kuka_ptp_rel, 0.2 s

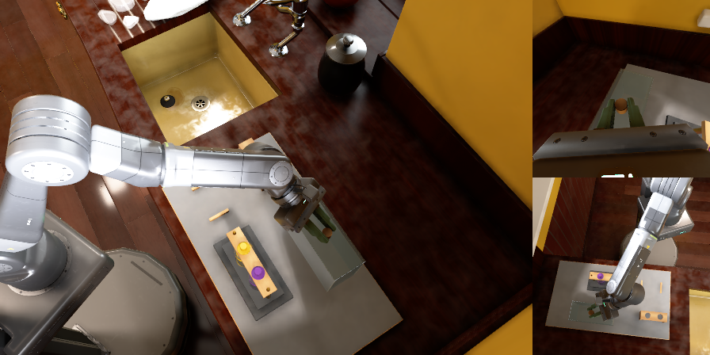R joints 47 45 66 129 -40 73, 479 -558 158, 1 -75 -66, -100 -2 0, 21. Torso joints 510. Camera 170 -614 1031, 35 25 -90, 57 -82 0

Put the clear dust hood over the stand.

PTP_REL {A1 0.31, A2 -2.51, A3 -0.52, A4 2.70, A5 -1.76, A6 -3.74}
GRIP(11.5)
